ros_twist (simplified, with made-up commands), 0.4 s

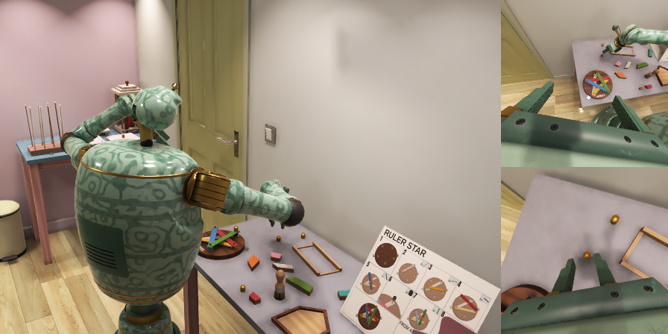R 614 -196 85, 42 5 -91, 9 -100 -1, 36. L 403 208 435, 48 -46 -75, -73 -68 -6, 110. Base. Camera -950 -943 970, 82 46 -34, 50 -87 2

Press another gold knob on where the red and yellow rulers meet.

right_twist: {linear: {x: 0.001, y: -0.004, z: -0.061}, angular: {x: 0.00, y: 0.01, z: -0.01}}
right_gripper: {position: 0.036}
left_twist: {linear: {x: 0.000, y: 0.000, z: 0.000}, angular: {x: 0.00, y: 0.00, z: 0.00}}
left_gripper: {position: 0.110}
cmd_vel: {linear: {x: 0.000, y: 0.000}, angular: {z: 0.000}}
